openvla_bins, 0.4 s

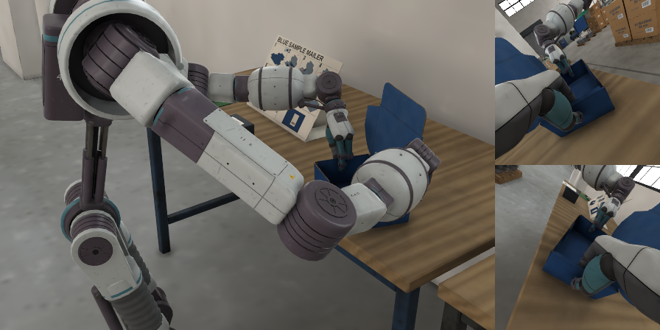R 355 125 1661, 2 85 52, -27 -50 82, 0, tips 22 44 153, 25 69 154, 9 56 78. L 285 -1 1880, 8 96 26, -25 -23 94, 0, tips 22 -48 151, 24 -72 154, 9 -55 79. Base. Camera 1741, -2 -88 -47

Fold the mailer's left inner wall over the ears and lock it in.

128 128 128 128 128 128 0 128 128 128 128 128 128 128 128 128 128 128 130 88 134 118 0 128 128 128 128 129 128 128 127 127 128 128 128
